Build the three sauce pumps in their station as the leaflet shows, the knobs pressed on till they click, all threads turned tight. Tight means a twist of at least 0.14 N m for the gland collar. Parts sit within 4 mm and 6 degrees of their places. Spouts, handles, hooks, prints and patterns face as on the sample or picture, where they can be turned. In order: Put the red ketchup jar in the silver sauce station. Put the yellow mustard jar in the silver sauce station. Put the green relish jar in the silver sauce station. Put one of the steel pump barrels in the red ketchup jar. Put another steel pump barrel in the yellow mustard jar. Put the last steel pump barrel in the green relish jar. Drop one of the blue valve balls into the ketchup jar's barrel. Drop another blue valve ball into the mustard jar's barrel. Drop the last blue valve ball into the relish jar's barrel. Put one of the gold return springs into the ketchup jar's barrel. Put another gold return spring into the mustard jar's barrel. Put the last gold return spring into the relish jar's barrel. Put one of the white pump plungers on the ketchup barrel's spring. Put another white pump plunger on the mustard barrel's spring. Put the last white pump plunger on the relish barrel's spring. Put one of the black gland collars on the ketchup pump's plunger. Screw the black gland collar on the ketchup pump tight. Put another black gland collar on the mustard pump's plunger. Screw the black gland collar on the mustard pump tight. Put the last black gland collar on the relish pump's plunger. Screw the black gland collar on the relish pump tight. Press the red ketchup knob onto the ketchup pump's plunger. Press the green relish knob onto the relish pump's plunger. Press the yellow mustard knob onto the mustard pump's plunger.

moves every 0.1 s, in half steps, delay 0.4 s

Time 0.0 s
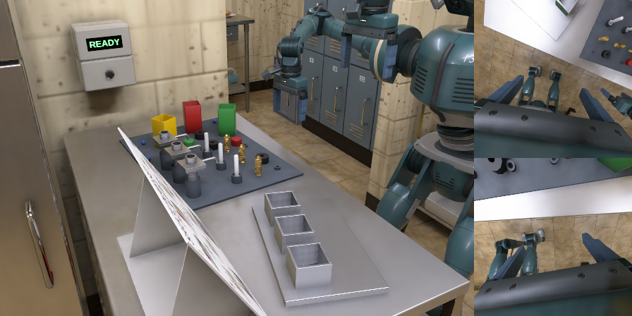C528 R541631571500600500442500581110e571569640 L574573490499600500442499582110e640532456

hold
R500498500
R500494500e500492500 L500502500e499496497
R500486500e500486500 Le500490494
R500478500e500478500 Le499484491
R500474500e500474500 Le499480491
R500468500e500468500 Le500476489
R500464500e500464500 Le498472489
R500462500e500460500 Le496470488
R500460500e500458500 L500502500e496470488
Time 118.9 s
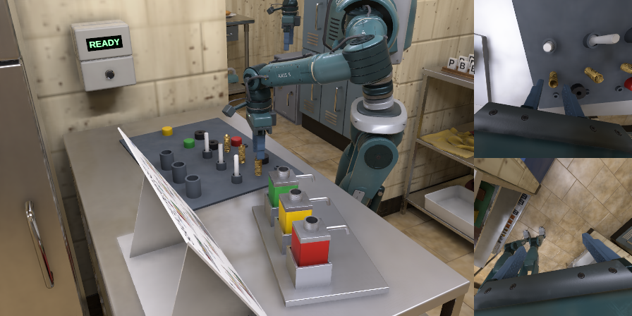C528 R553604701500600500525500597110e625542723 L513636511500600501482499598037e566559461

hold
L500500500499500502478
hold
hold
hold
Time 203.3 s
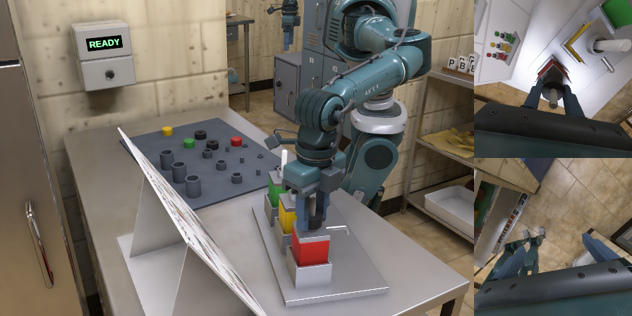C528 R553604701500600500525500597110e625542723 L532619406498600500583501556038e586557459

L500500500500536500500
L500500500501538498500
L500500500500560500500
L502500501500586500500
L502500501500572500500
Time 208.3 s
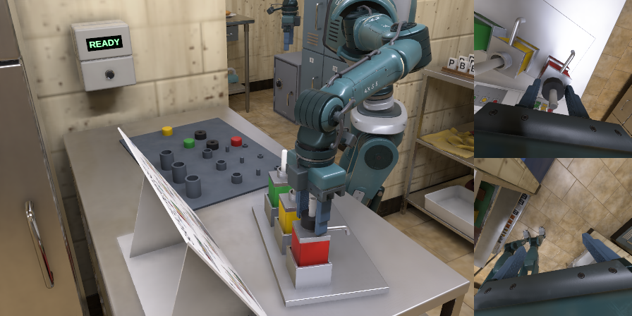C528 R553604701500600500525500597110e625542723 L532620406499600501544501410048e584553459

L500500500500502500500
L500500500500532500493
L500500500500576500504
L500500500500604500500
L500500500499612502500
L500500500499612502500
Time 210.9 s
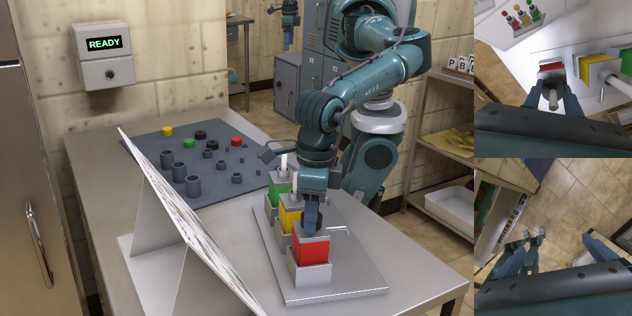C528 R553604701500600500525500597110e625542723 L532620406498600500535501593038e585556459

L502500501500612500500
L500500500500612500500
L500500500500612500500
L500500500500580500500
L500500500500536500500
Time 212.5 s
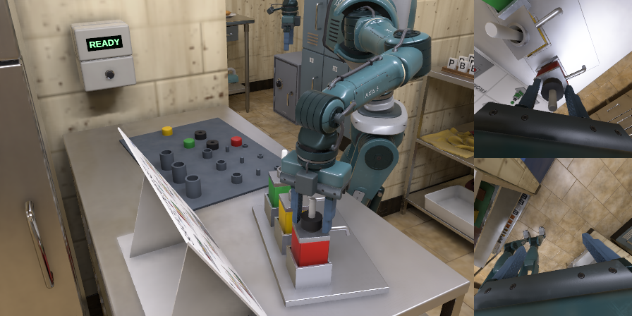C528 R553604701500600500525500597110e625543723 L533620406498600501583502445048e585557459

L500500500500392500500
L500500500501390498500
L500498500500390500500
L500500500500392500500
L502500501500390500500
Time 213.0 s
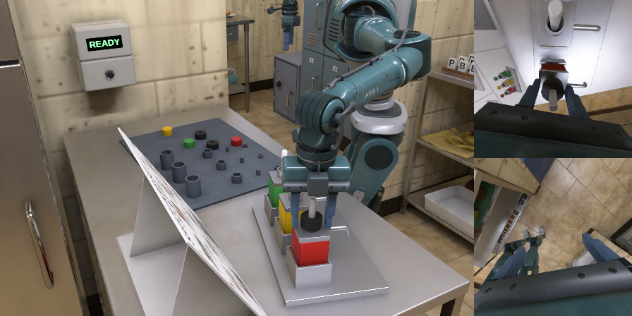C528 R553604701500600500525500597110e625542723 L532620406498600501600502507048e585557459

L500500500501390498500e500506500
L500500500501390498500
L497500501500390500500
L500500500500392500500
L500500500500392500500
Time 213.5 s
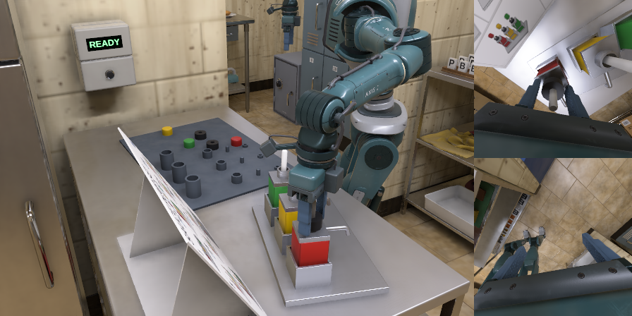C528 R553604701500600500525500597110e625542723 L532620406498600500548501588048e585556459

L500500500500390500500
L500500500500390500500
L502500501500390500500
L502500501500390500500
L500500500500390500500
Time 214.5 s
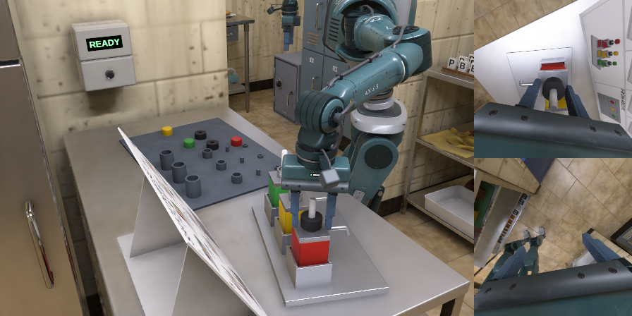C528 R553604701500600500525500597110e625542723 L533620406499600500400499505048e585555459

L500500500500390500500
L500500500500392500500
L500500500500422500500
L500500500500466500500
hold
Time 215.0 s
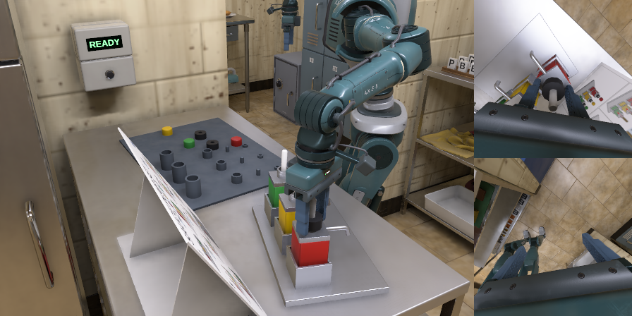C528 R553604701500600500525500597110e625542723 L532620406499600501442500418048e585555459

L500500500500500500485
hold
hold
hold
L500500500500502500500
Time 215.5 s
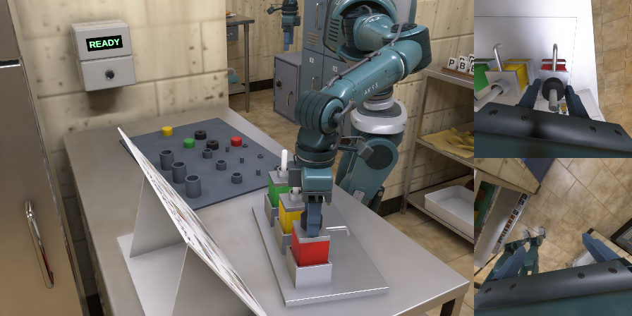C528 R553604701500600500525500597110e625542723 L532620406499600501493501400048e584554459

L500500500500532500493
L500500500500576500504
L500500500500604500500
L500500500500610500500
L500500500500610500500
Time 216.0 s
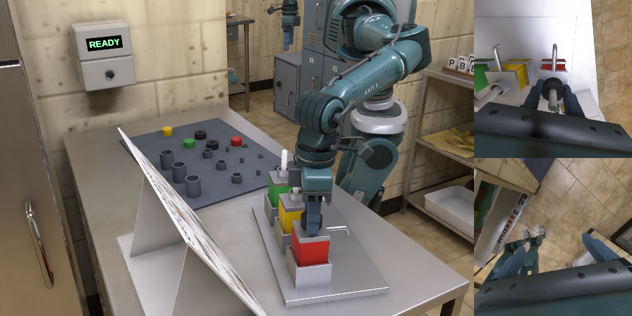C528 R553604701500600500525500597110e625542723 L532620406499600501491501400038e584554459

L500500500500610500500
L500500500500612500500
L500500500500612500500e504510500
L500500500500612500500
L500500500502610501500
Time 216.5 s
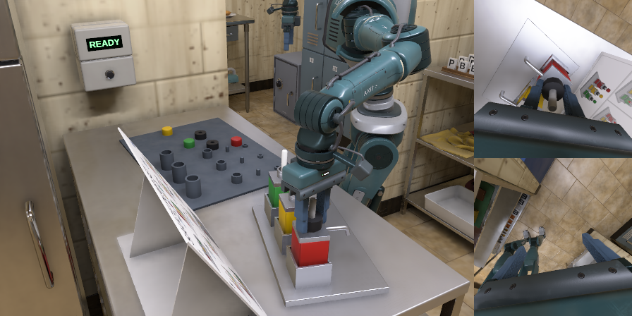C528 R553604701500600500525500597110e625542723 L532620406499600501414499449038e584554459

L502500501500610500500
L502500501500612500500
L500500500502612501500
L500500500502612501500
L500500500500610500500
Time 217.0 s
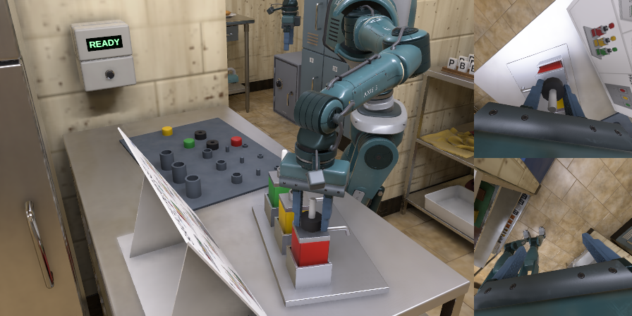C528 R553604701500600500525500597110e625542723 L532621406499600501411499546038e585556459

L502500501500610500500
L502500501500610500500
L500500500500612500500
L500500500500612500500
L500500500500610500500e501508498
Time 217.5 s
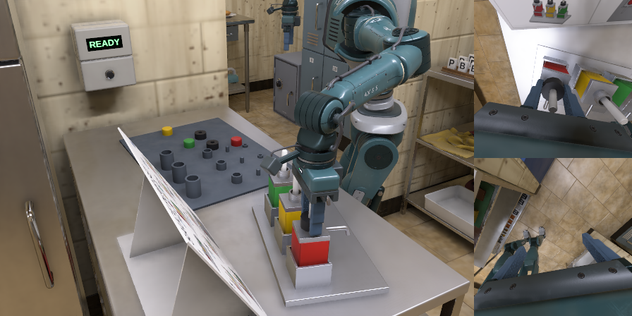C528 R553604701500600500525500597110e625542723 L532621406499600500493500600038e585556459

L502500501500588500500
L502500501500556500500
L500500500501538498500
L500500500501532498500
L502500501500530500500
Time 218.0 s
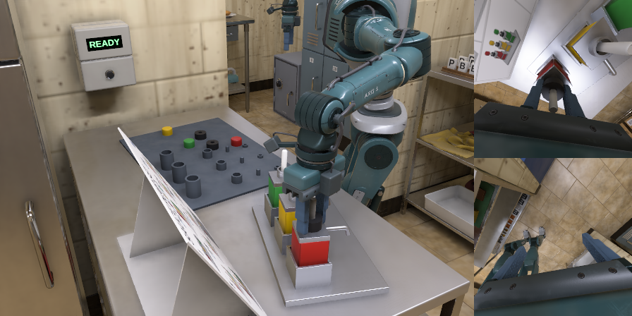C528 R553604701500600500525500597110e625542723 L532621406498600500580501560038e585557459

L502500501500530500500
L500500500500530500500
L500500500501532498500
L500500500501532498500
L502500501500530500500
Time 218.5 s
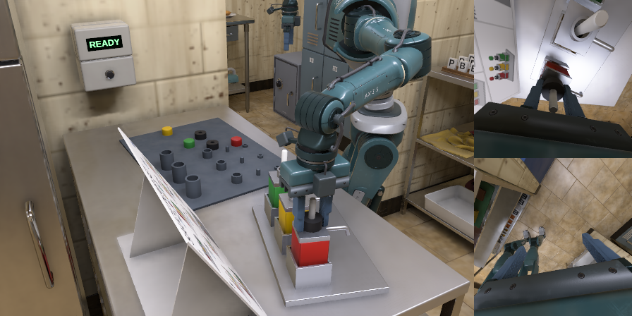C528 R553604701500600500525500597110e625542723 L532621406498600500596502529038e586557459

L502500501500530500500
L500500500500532500500
L500500500501526498500
L502500501501518498500
L502500501500512500500
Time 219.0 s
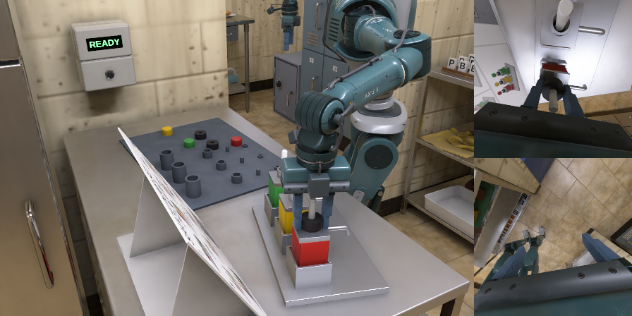C528 R553604701500600500525500597110e625542723 L532621406498600500600502501038e585557459

L502500501501510498500
L502500501501510498500
L500500500500498500500
hold
hold
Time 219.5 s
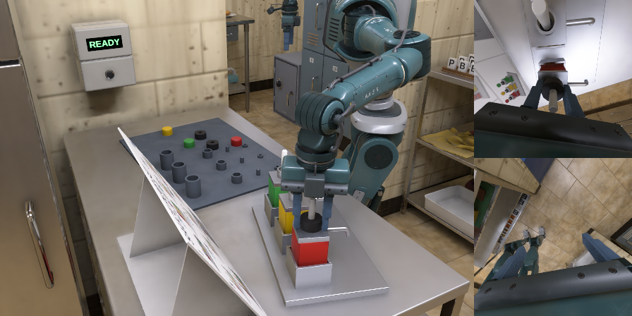C528 R553604701500600500525500597110e625542723 L532621406498600500599502483038e585557459

hold
hold
L500500500500492500500
L500500500500488500500
L500500500500490500500
L500500500500496500510
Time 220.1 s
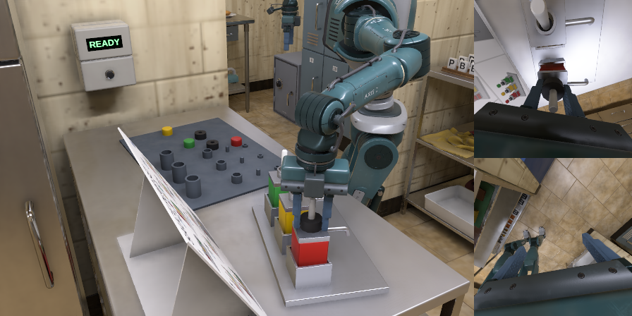C528 R553604701500600500525500597110e625542723 L532621406498600500598502483038e585557459

hold
hold
hold
hold
hold
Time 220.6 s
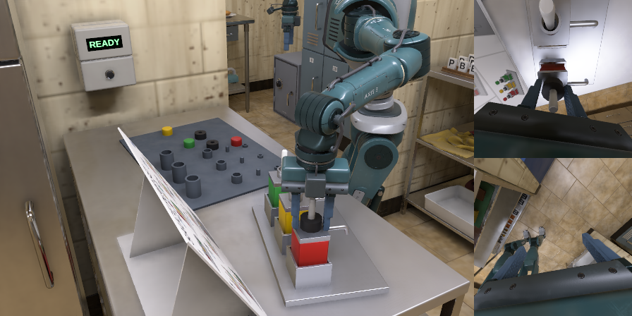C528 R553604701500600500525500597110e625542723 L532621406498600500599502489047e585557459

L500476500
L500448500
L499422502
L499412506500498500510
L492424523500490500500
L483446546500480500500
L473472572500466500500
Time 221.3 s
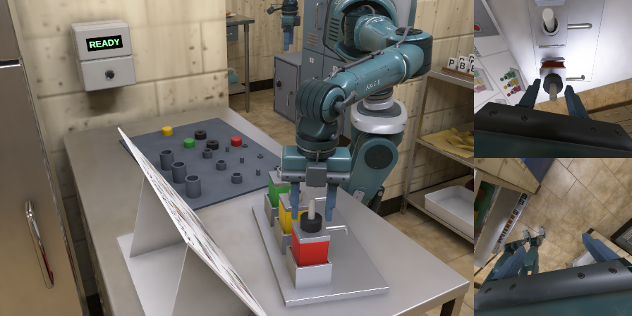C528 R553604701500600500525500597110e625542723 L532614406498600500599502489048e586556459

L465490593500456500500
L461500605502450501500
L460502606502446501500
L460502606502442501500
L459502608502438501500e494508499
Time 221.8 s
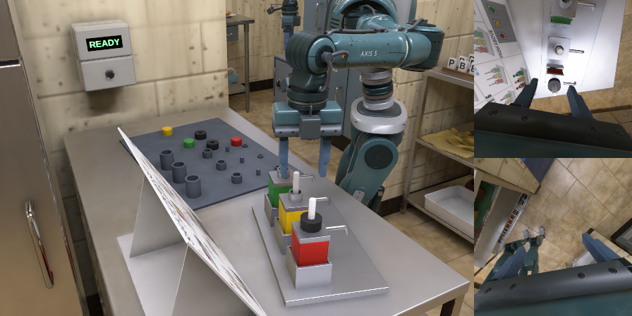C528 R553604701500600500525500597110e625542723 L528599418498600500600502508058e590553460

L459504608502436501500
L460508606503432499500
L461516605503430499500
L462524603502428501500
L463532601502428501500
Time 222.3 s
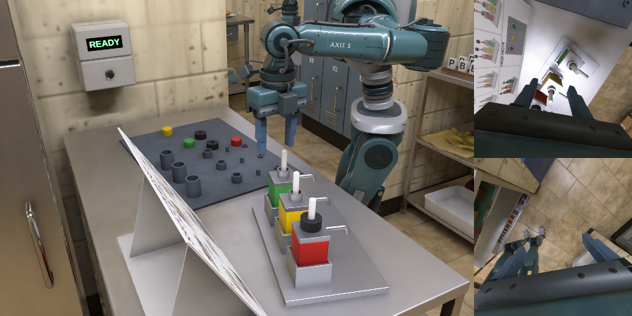C528 R553604701500600500525500597110e625542723 L518599446498600499582502557058e593553460

L464538599502426501500
L462540598502424501500
L462540598502424501500
L464540599502426501500
L465540598502426501500
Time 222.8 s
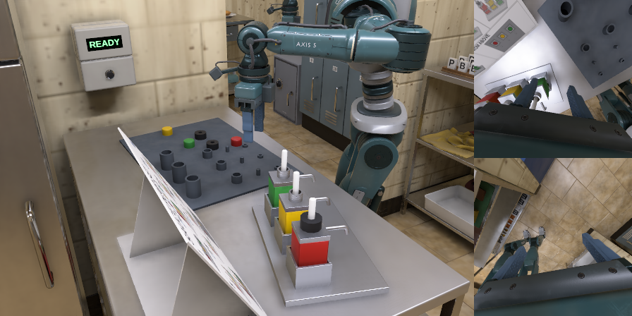C528 R553604701500600500525500597110e625542723 L508605473498600499532501595058e583553459

L464538599502426501500
L462538598502428501500
L462540598502430501500
L465540598502432501500e419524537
L465540598502434501500e420522544
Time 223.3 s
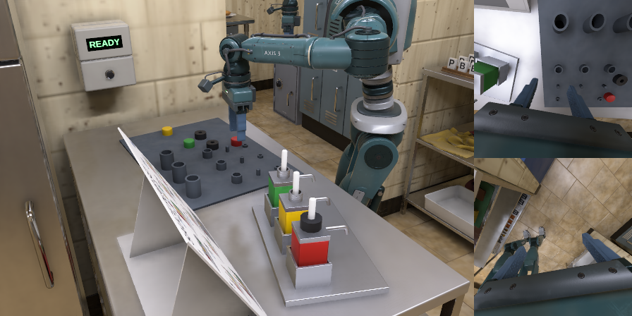C528 R553604701500600500525500597110e625542723 L498615500499600500465500594058e565556461

L462538598502436501500e419524553
L464538599502440501500e422526559
L465538598500444500500e425526568
L464538595500448500500
L465536593502454501500
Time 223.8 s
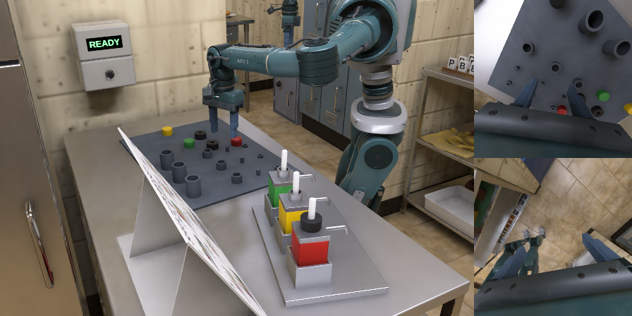C528 R553604701500600500525500597110e625542723 L488626526499600500417499555058e543563471

L473530576502466501500
L481522554502476501500
L491510527
L497502510
L500500500500500500500
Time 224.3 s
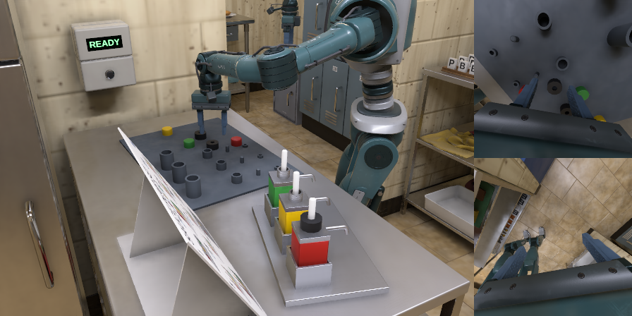C528 R553604701500600500525500597110e625542723 L479636552500600501401500512058e524570489

hold
L501502498500498500500
L501512498500496500500
L502526497500492500500
L504544498
L503552499
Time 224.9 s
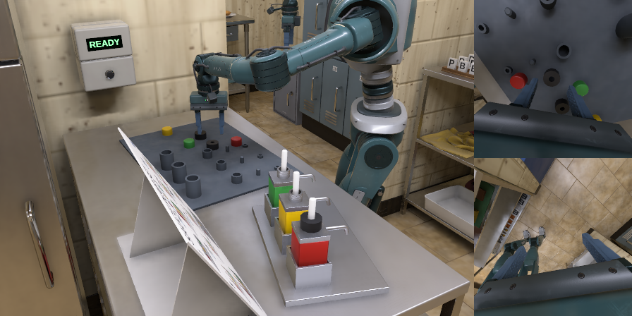C528 R553604701500600500525500597110e625542723 L477638557500600501400500504058e520573495

L500544500
L500530500
L502516501
hold
hold
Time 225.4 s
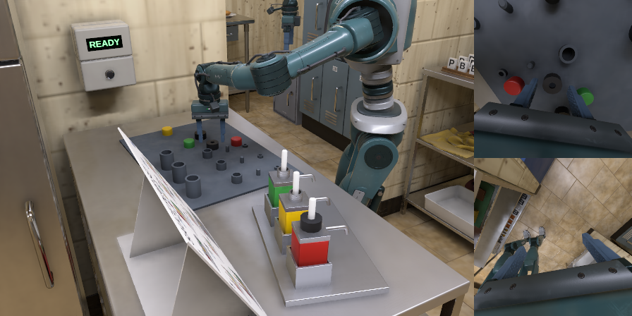C528 R553604701500600500525500597110e625542723 L478646556500600501400500500058e520576496

L500498500500500500474
hold
hold
hold
hold
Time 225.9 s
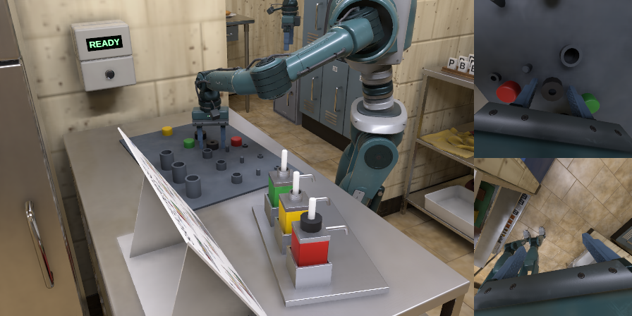C528 R553604701500600500525500597110e625542723 L478650557500600501400500500058e520578497

hold
hold
L498500499500500500493
L500500500500500500504
L500500500
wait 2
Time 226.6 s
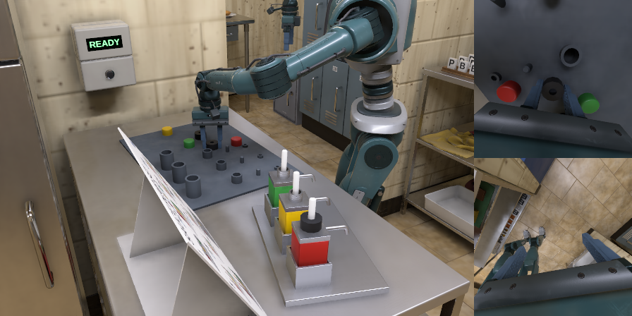C528 R553604701500600500525500597110e625542723 L478650557500600501400500500038e520578497

hold
L501478494500498500500e500484491
L502454485500494500500e505472480
L512434463500486500500
L522430441500480500500
L530434423500478500500
L535444414500476500500
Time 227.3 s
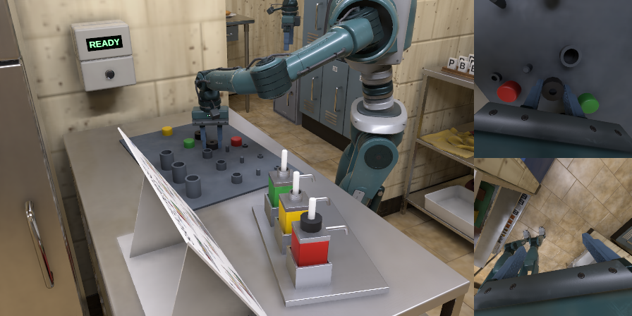C528 R553604701500600500525500597110e625542723 L478649556500600501400500499038e520577496

L538452409498472499500
L538456409498470499500
L539458407501470498500
L537458406500470500500
L537458406500468500500
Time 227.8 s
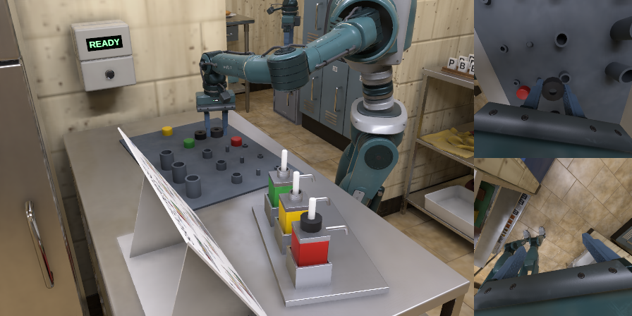C528 R553604701500600500525500597110e625542723 L484632540499600501402499482038e531568481

L538458409500466500500
L539458407498466499500
L537458406498466499500
L537458406501466498500
L537458406501466498500
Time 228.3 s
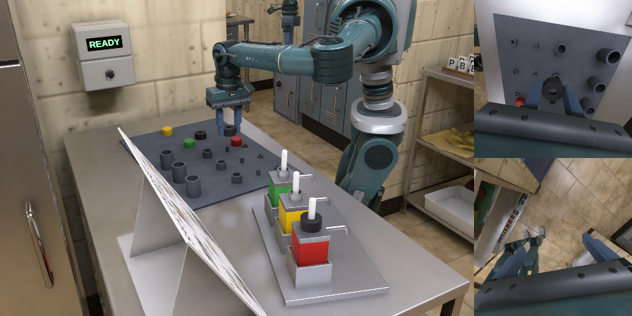C528 R553604701500600500525500597110e625542723 L494620515498600501411499455038e552561466

L537458406500466500500e574488491
L539458407500466500500e569494496
L540462405500466500500e563496499
L538468404498468499500e555494501
L539476403498468499500e546492503
